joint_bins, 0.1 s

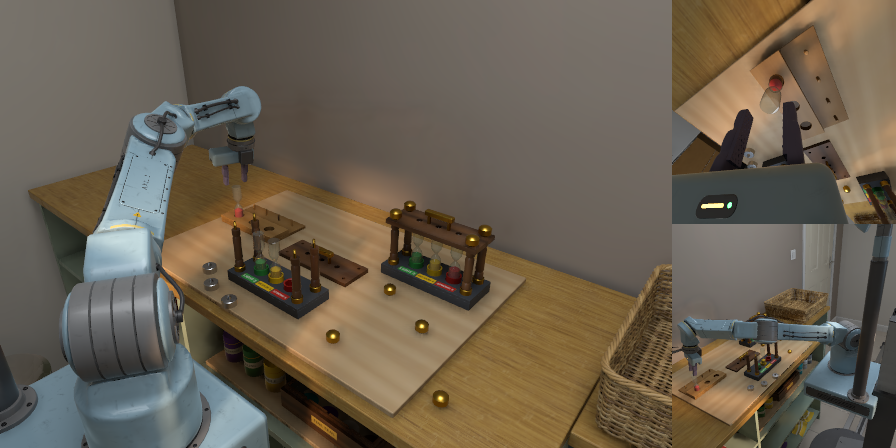R joints -56 74 -66 44 41 97 97, 619 465 139, 5 16 -99, 94 -35 -1, 37. Torso joints 571. Base. Camera -135 -514 614, 67 59 -45, 65 -76 -1

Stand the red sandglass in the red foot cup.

127 131 126 130 132 126 127 131 128 128 128 128
